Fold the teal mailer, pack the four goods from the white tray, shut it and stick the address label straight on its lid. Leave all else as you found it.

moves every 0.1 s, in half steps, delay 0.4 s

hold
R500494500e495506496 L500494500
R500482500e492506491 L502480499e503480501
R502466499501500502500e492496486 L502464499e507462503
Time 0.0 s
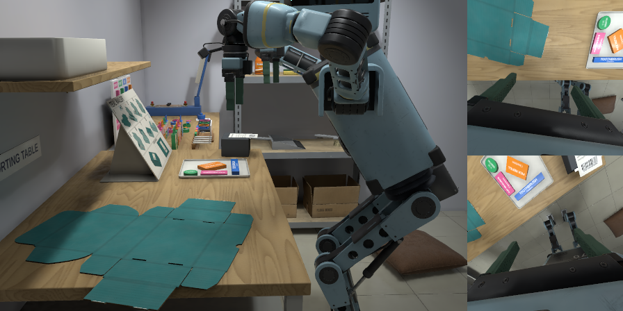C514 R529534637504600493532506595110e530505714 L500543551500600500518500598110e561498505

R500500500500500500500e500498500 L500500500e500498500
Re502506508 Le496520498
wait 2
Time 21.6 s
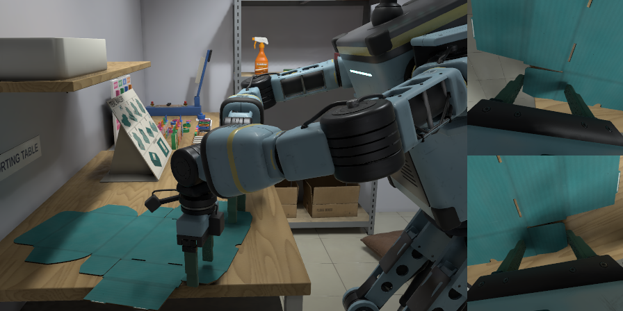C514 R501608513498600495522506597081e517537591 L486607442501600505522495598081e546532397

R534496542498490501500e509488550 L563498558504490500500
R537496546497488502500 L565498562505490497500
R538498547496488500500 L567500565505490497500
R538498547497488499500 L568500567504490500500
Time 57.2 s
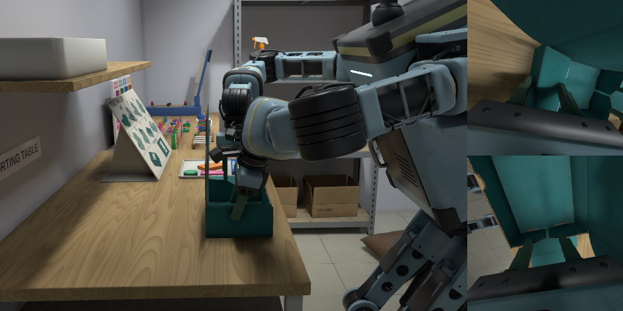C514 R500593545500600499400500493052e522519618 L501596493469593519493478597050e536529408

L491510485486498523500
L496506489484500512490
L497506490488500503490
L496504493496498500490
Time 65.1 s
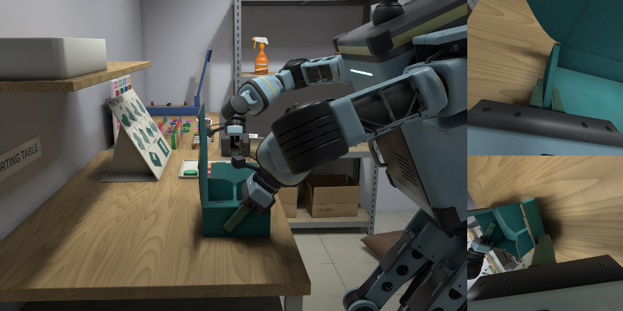C514 R498595572502582443497557582000e554527653 L496605488437578496494500600010e531536418

R500494453504500500500
R501504451502500499512
R503510447
R502516445498500501500e466502467
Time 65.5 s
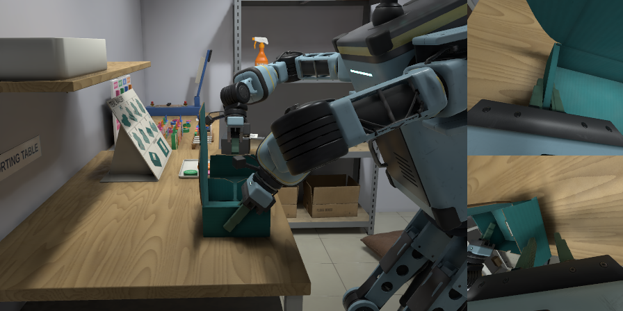C514 R499588564501589455496545589043e546521648 L496605488437578496494500600010e531536418

R499520443492504507500
R495524445491508512491
R493528460513510522500
R488530479537512531500
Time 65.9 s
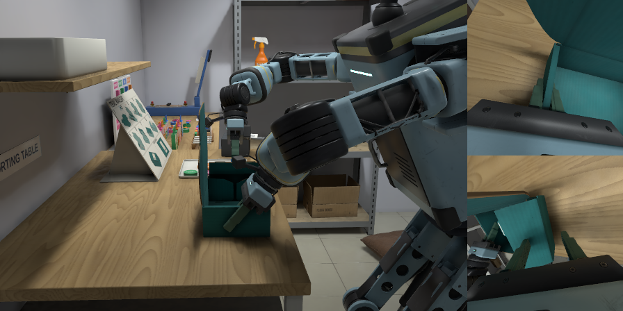C514 R499588553501590456496544590062e539521642 L496605488437578496494500600010e531536418

R483528491544512539500
R479530501542512543496
R476528507529512545500
R477526509516508546491
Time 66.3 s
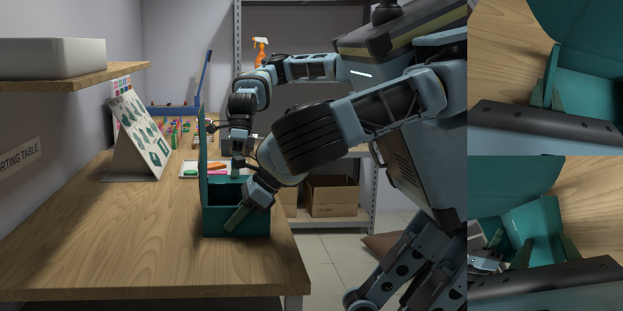C514 R498594543486591461496539592053e533522636 L496605488437578496493500600010e531537418

R480522514510506541500
R483518515506504534484e498526489
R486510515512502523500
R490506515518502515472
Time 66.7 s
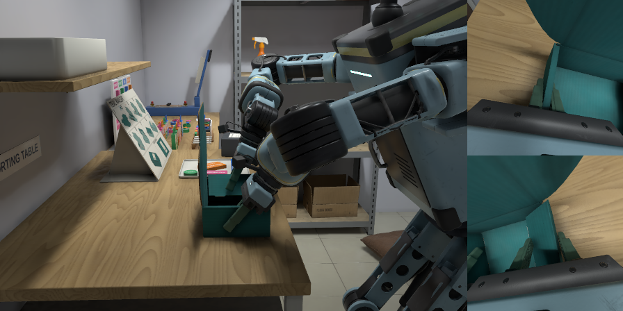C514 R494599542454588487496512599043e525523623 L496605488437578496493500600010e531537418

R491506512
R494504506
R495504503
hold
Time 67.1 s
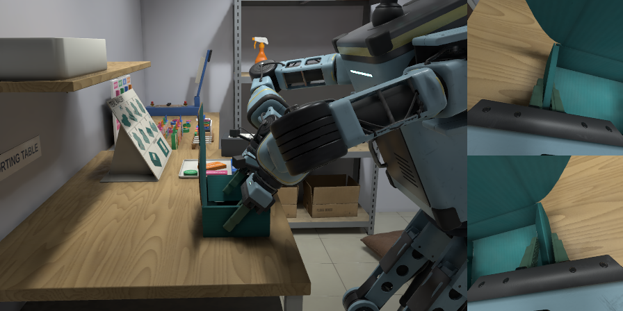C514 R492602544435576494496504600022e523529620 L496605488437578496493500600010e531537418

hold
hold
hold
hold
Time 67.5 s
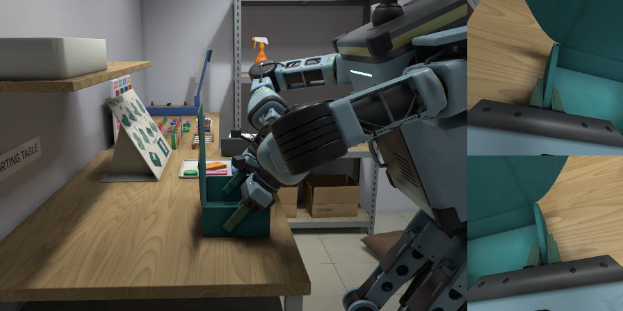C514 R491602546434575496495501600010e523529619 L496605488437578495493500600009e531537418

hold
hold
hold
hold
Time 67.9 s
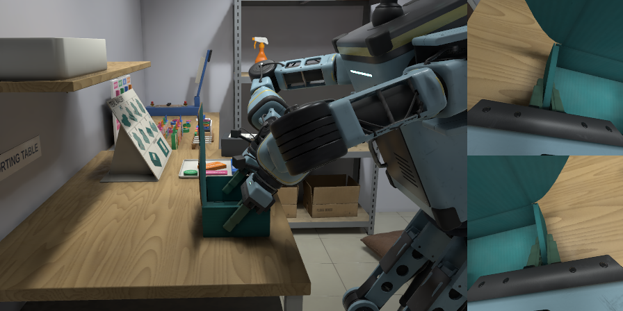C514 R491602546434575496495500600009e523529619 L496605488437578495493500600009e531537418

hold
hold
R496508500498502501507
R497514499
